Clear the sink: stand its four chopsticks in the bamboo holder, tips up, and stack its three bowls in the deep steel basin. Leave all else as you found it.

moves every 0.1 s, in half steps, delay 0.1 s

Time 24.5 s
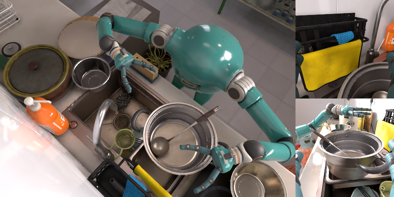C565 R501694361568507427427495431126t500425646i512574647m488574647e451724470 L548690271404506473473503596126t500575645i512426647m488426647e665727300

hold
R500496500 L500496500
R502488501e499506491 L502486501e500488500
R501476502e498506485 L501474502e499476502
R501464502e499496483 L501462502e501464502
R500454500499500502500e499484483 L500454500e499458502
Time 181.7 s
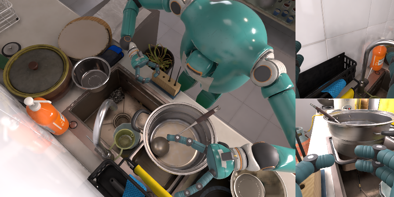C565 R513720370555517418417500444026t500478629i512520631m488521630e487707492 L527644267401506489489503599126t500575645i512426647m488426647e649679282

R475544419524512503500t500503500i500496500m500495500
R480552423524508505500t500503500i500495500m500495500
R486558431522506511500t500503500i500496500m500495500
R491562441519504519500t500503500i500495500m500495500
R497558455518500524500t500504500i500496500m500495500
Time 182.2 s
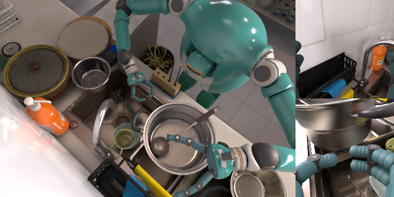C565 R508735350547537420413503451015t500482629i512514631m488514630e474702471 L527644267401506489489503599126t500575645i512426647m488426647e649679282

R502550467512496529500t500504500i500495500m500495500e472466441
R503546476510494530500t500504500i500495500m500495500
R506546481508492530500t500504500i500495500m500495500
R511552485508490528500t500504500i500495500m500495500
R513560485509488526500t500504500i500496500m500495500
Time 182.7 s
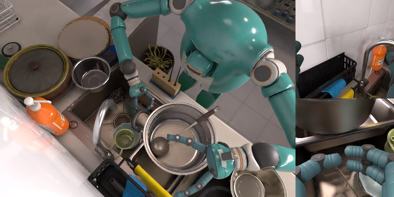C565 R509748343539555426418486445002t500488630i512507631m488507631e470698457 L527644267401506489489503599126t500575645i512426647m488426647e649679282

R515572484513484521500t500505500m500497500
R520584483514480515500t500505500
R522588484517480507500t500500499
R521588486516482501500t500501498i500498499m500498499
R521582486516484495500t500502498i500497499m500497499e523536446
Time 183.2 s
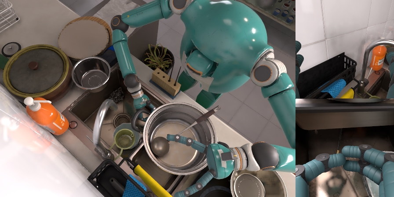C565 R514770339544568442430485430000t500492629i512504631m488504631e473706443 L527644267401506489489503599126t500575645i512426647m488426647e649678282

R521576486515488492500i500497499e526538449
R519566485511490493500i500498499m500498499
R519560487510492495500t500501500i500500499m500499500
R517550486507494496500
R517544486506496495500
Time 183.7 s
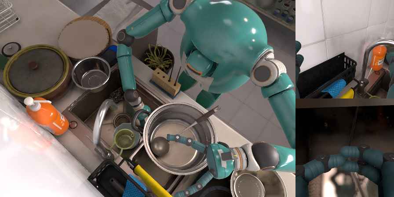C565 R520789336554570454437498423000t500493629i512503630m488503630e481716432 L527644267401506489489503599126t500575645i512426647m488426647e649679282

R514536488503496497500i500499500
R511528491502498499500
R508518494
R505510497
hold
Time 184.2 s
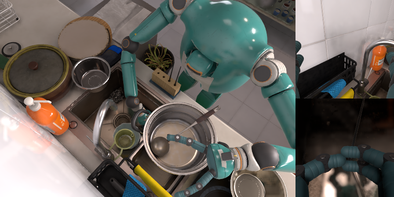C565 R523794334556570456438500422000t500493629i512503630m488503631e486721427 L527644267401506489489503599126t500575645i512426647m488426647e649679282

hold
R501500498
hold
hold
R500500500e488482490
R502500501e481468481
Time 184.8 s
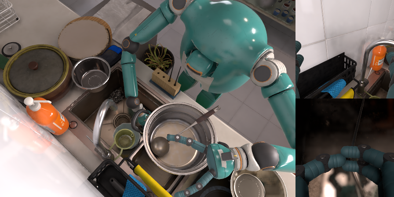C565 R523795334555571456438500422000t500493629i512503630m488503631e485720426 L527644267401506489490503599126t500575645i512426647m488426647e649679282

Re481464480
Re486468479
R499500502e487468479
R499502502e491474483
Re495486490
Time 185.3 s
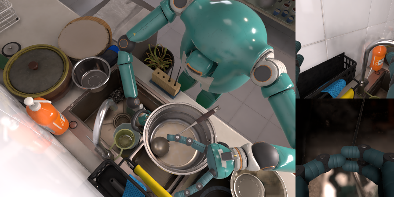C565 R523795334555571455437500422000t500493629i512503630m488503631e481711421 L527644267401506489490503599126t500575645i512426647m488426647e649678282

hold
hold
hold
hold
R505504497
R509508497
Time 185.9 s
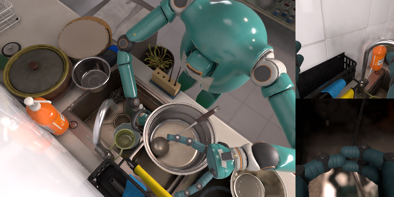C565 R523795334555571456438500422000t500493629i512503630m488503631e481711420 L527644267401506489490503599126t500575645i512426647m488426647e649679282

R512516493
R512522493
R512524493
R507522496
R506516495
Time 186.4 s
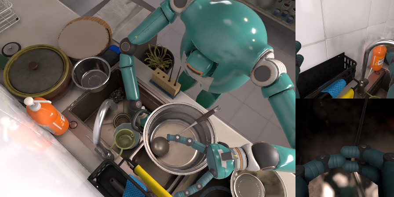C565 R526800332555571456438500422000t500493629i512503630m488503631e485715418 L527644267401506489489503599126t500575645i512426647m488426647e649679282

R503510497
R501506498
R500502500
hold
hold
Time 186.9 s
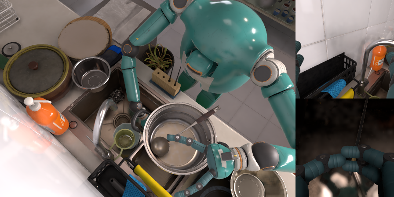C565 R526802332555571456438500422000t500493629i512503630m488503631e486716418 L527644267401506489490503599126t500575645i512426647m488426647e649679282

hold
R500502500
R500504500
R500504500
R500504500
R500504500
R500506500
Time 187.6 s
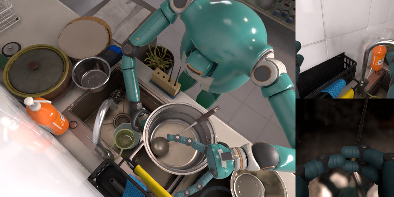C565 R526803332555571456438500422000t500493629i512503630m488503631e487717418 L527644267401506489490503599126t500575645i512426647m488426647e649679282

R500506500
R500504500
R500502500
hold
hold
hold
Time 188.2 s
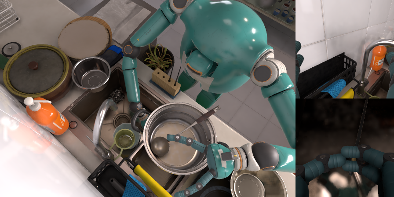C565 R526804332555571456438500422000t500493629i512503630m488503630e488718418 L527644267401506489490503599126t500575645i512426647m488426647e649679282

R500502500
R500504500
R500504500m500500499
R499506502
hold
R499504502
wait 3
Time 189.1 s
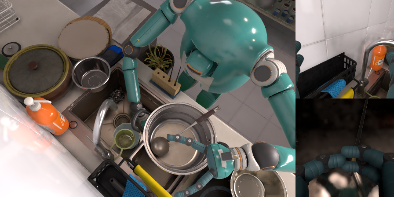C565 R526804332555571456438500422000t500493629i512503630m488503629e488718418 L527644267401506489490503599126t500575645i512426647m488426647e649679282

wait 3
R497504503502500501500
R491504508504500501500
R485504514505500504500
R481504521506500508500
R475504528509500511500
R469502532511500512500
